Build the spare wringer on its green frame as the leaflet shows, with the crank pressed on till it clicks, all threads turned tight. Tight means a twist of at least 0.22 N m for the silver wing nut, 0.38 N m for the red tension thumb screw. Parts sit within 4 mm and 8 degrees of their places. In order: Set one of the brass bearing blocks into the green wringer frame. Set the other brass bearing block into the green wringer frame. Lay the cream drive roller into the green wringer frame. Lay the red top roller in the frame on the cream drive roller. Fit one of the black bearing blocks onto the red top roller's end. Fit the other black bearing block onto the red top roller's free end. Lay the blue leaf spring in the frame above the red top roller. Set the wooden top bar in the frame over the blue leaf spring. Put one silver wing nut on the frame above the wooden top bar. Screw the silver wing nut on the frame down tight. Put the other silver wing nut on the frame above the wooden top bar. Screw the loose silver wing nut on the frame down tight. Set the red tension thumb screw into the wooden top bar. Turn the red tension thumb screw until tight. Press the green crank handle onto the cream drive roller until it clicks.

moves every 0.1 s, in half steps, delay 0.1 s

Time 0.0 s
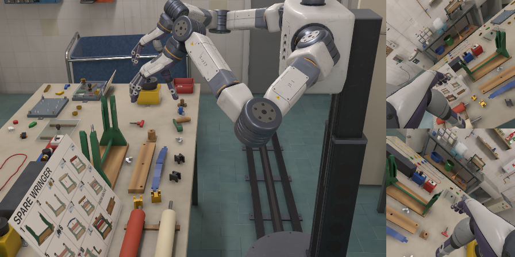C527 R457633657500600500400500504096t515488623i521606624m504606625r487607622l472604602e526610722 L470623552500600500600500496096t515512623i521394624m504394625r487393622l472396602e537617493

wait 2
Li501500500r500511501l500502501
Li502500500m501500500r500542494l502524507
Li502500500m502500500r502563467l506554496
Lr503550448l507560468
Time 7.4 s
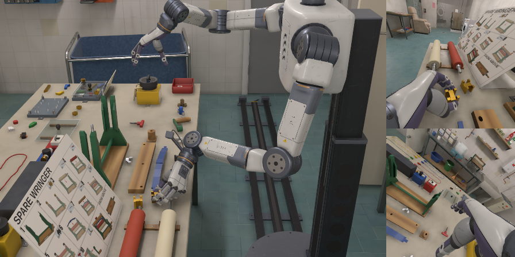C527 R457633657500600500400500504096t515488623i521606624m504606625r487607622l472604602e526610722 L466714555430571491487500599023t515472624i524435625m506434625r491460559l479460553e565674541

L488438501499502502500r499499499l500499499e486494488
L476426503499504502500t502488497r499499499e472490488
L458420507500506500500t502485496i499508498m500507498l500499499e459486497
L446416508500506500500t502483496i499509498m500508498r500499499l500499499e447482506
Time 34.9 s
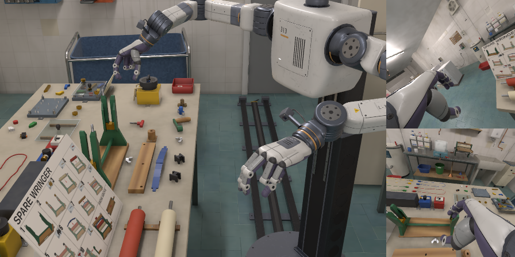C527 R437635630488590458407504535052t515513624i524580625m507580625r490540566l478539559e504593715 L531635449458586472572550547052t515487624i524420625m507419625r490460566l478461559e652596478

R487500520512470520500
R488500519513470523500
R488500519515472524500
R488500519517474524500
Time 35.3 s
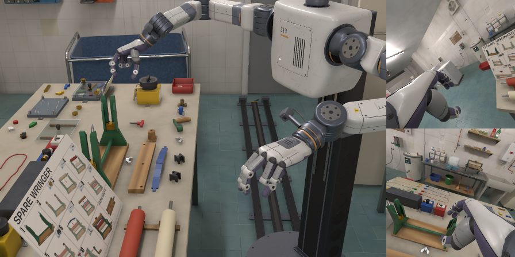C527 R434636634483592464402487513052t515513624i524580625m507580625r490540566l478539559e510594719 L531635449458586472572550547052t515487624i524420625m507419625r490460566l478461559e652596478

R489500517517476524500
R491500518518478525500
R491500518518478525500
R490500520518478525500
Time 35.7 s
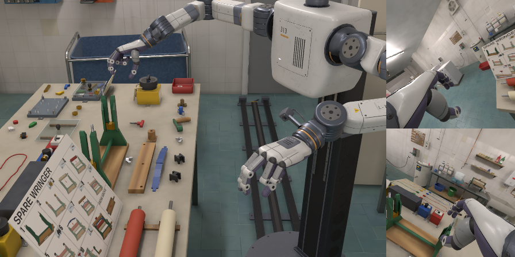C527 R432635637473592471404471496052t515513624i524580625m507580625r490540566l478539559e514594723 L531635449458586472572550547052t515487624i524420625m507419625r490460566l478461559e652596478

R492502520518478525500
R492502520518478525500
R492502516518480523500
R493500514513486518500
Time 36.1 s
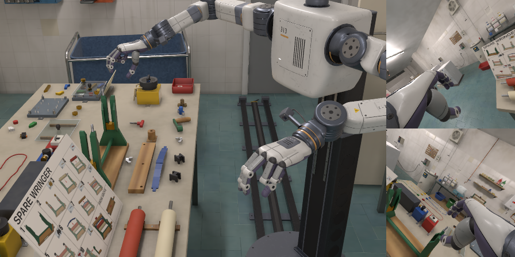C527 R429636642459589478415455474052t515513624i524580625m507580625r490540566l478539559e518594726 L531635449458586472572550547052t515487624i524420625m507419625r490460566l478461559e652596478

R495500509510490512500
hold
hold
hold
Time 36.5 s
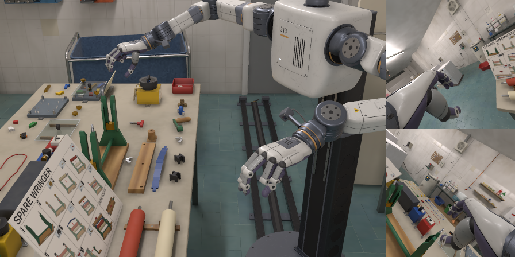C527 R428635644454587481420450466052t515513624i524580625m507580625r490540566l478539559e520594727 L531635449458586472572550547052t515487624i524420625m507419625r490460566l478461559e652596478

B499499497
B498496487
B496492473
B493488458
B491484446
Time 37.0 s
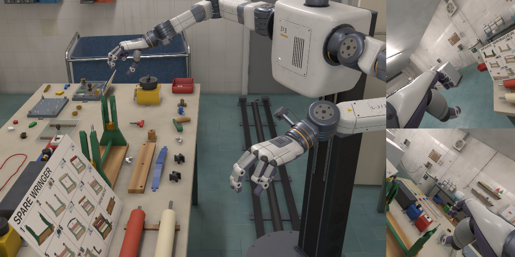C527 R430635651454587483419450469052t515513624i524580625m507580625r490540566l478539559e524594732 L525636453457586474574550544052t515487624i524420625m507419625r490460566l478461559e647596478

B490480436
B490478430
B491476427
B493476427
